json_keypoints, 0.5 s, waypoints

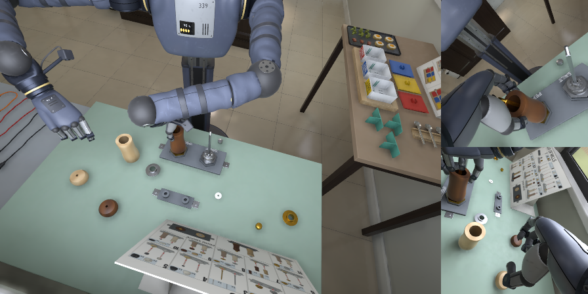R 471 -302 193, 0 0 -100, 65 76 0, 29, tips 16 16 107, 16 78 107, 6 43 74, -10 40 66, -21 39 59. L 403 -54 131, -1 -1 -100, 94 -33 0, 44, tips 16 -16 124, 24 -76 125, 6 -75 125, -10 -43 56, -22 -42 51. Base. Camera 847 41 711, -55 8 -83, 1 100 9
{"right": {"points": [471.5, -302.5, 312.7, 455.1, -321.2, 192.7, 487.0, -283.4, 192.6], "thumb": [15.5, 16.2, 106.8], "index": [16.0, 77.7, 107.3], "middle": [6.3, 43.4, 74.1], "ring": [-10.0, 39.8, 66.0], "little": [-21.1, 38.8, 59.4]}, "left": {"points": [403.5, -53.2, 251.5, 433.1, -64.6, 131.4, 372.5, -43.4, 131.6], "thumb": [15.7, -16.4, 124.3], "index": [24.1, -75.8, 125.3], "middle": [5.9, -75.3, 125.5], "ring": [-10.0, -42.9, 55.6], "little": [-21.8, -41.8, 50.8]}, "base": [0.0, 0.0, 0.000]}

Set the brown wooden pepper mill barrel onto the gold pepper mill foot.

{"right": {"points": [471.2, -302.4, 312.5, 454.8, -321.0, 192.5, 486.8, -283.2, 192.4], "thumb": [15.2, 15.5, 106.9], "index": [16.1, 78.3, 107.2], "middle": [6.3, 43.5, 74.2], "ring": [-10.0, 39.7, 66.0], "little": [-20.8, 38.8, 59.4]}, "left": {"points": [404.5, -54.4, 251.3, 414.4, -76.5, 131.2, 393.7, -31.7, 131.4], "thumb": [16.1, -37.4, 120.3], "index": [22.8, -64.5, 123.5], "middle": [5.9, -65.2, 122.2], "ring": [-10.1, -43.1, 55.3], "little": [-21.4, -41.8, 50.8]}, "base": [0.1, 0.0, 0.000]}
